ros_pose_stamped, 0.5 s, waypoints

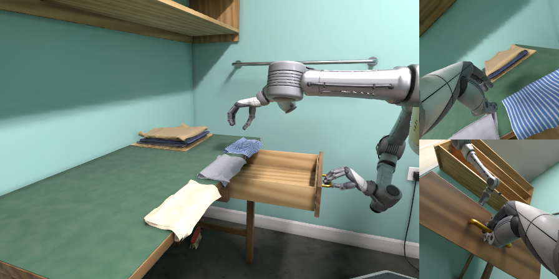R 381 -100 700, 93 13 -34, 34 5 94, 0, tips 17 44 133, 26 57 136, 7 50 132, -11 54 131. L 751 -10 934, 31 3 -95, -95 -10 -31, 38, tips 14 -24 134, 25 -78 135, 6 -78 135, -11 -79 131. Base. Camera 265 1094 1171, 48 -84 -25, -87 -50 -1
right_pose: {position: {x: 0.3808, y: -0.0998, z: 0.7000}, orientation: {x: 0.537, y: 0.618, z: 0.432, w: 0.377}}
right_gripper: {position: 0.0000}
right_thumb: {thumb_x: 0.0175, thumb_y: 0.0437, thumb_z: 0.1333}
right_index: {index_x: 0.0257, index_y: 0.0574, index_z: 0.1363}
right_middle: {middle_x: 0.0073, middle_y: 0.0498, middle_z: 0.1317}
right_ring: {ring_x: -0.0110, ring_y: 0.0544, ring_z: 0.1312}
left_pose: {position: {x: 0.7505, y: -0.0097, z: 0.9337}, orientation: {x: -0.734, y: 0.661, z: -0.105, w: 0.115}}
left_gripper: {position: 0.0379}
left_thumb: {thumb_x: 0.0141, thumb_y: -0.0236, thumb_z: 0.1341}
left_index: {index_x: 0.0247, index_y: -0.0776, index_z: 0.1354}
left_middle: {middle_x: 0.0063, middle_y: -0.0777, middle_z: 0.1353}
left_ring: {ring_x: -0.0113, ring_y: -0.0785, ring_z: 0.1309}
base: {forward: 0.0000, left: 0.0000, turn_left: 0.000}

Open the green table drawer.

right_pose: {position: {x: 0.3799, y: -0.1000, z: 0.7009}, orientation: {x: 0.538, y: 0.619, z: 0.431, w: 0.377}}
right_gripper: {position: 0.0256}
right_thumb: {thumb_x: 0.0149, thumb_y: 0.0268, thumb_z: 0.1343}
right_index: {index_x: 0.0244, index_y: 0.0729, index_z: 0.1354}
right_middle: {middle_x: 0.0072, middle_y: 0.0720, middle_z: 0.1354}
right_ring: {ring_x: -0.0110, ring_y: 0.0690, ring_z: 0.1309}
left_pose: {position: {x: 0.7509, y: -0.0095, z: 0.9333}, orientation: {x: -0.733, y: 0.661, z: -0.107, w: 0.116}}
left_gripper: {position: 0.0381}
left_thumb: {thumb_x: 0.0142, thumb_y: -0.0231, thumb_z: 0.1341}
left_index: {index_x: 0.0245, index_y: -0.0772, index_z: 0.1352}
left_middle: {middle_x: 0.0064, middle_y: -0.0785, middle_z: 0.1353}
base: {forward: 0.0006, left: -0.0002, turn_left: 0.001}
